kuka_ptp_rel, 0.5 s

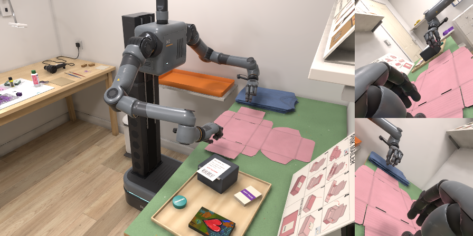R joints 6 55 -8 94 121 -66 -79, 509 -263 74, 15 50 -86, 25 82 52, 22, tips 21 34 121, 26 72 124, 6 72 125, -13 40 67. L joints 1 51 -6 103 112 -62 -72, 499 231 75, 17 -48 -86, -28 82 -51, 22, tips 21 -34 121, 26 -72 125, 6 -72 124, -13 -40 67. Torso joints 677. Base. Camera 904 -1203 741, -47 74 -49, 85 53 1

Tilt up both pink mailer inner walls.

R: PTP_REL {A1 0.21, A2 -0.48, A3 0.08, A4 -1.90, A5 0.11, A6 -1.07, A7 -1.39}
R: GRIP(33.9)
R: SET_thumb({thumb_x -1.6, thumb_y -5.9, thumb_z 1.2})
L: PTP_REL {A1 0.29, A2 -0.44, A3 0.12, A4 -1.92, A5 0.35, A6 -0.98, A7 -1.50}
L: GRIP(34.8)
L: SET_thumb({thumb_x -1.7, thumb_y 5.9, thumb_z 1.3})
